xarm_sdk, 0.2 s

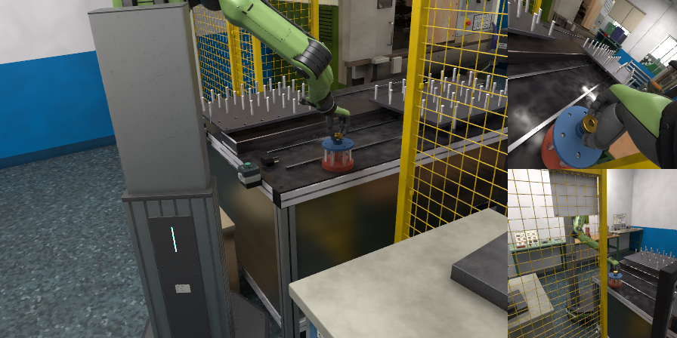R 305 -552 130, 5 -8 -100, 69 -72 9, 36, tips 15 22 124, 24 73 126, 6 72 125, -10 41 62. Base. Camera -1259 -328 747, 90 6 -43, 3 -100 -7
arm.set_servo_cartesian([304.8, -552.2, 129.7, 174.7, 0.9, 43.6])
arm.set_gripper_position(318)
arm.move_thumb(14.7, 21.7, 124.1)
arm.move_index(23.8, 72.9, 125.6)
arm.move_middle(6.2, 72.3, 125.4)
arm.move_ring(-9.9, 41.5, 61.5)
base.move(0.0, 0.0, 0.0)

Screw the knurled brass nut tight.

arm.set_servo_cartesian([304.7, -553.5, 130.9, 172.0, 2.4, 65.5])
arm.set_gripper_position(319)
arm.move_thumb(14.8, 21.2, 124.1)
arm.move_index(23.7, 72.9, 125.6)
arm.move_middle(6.2, 72.4, 125.4)
arm.move_ring(-9.9, 40.3, 65.3)
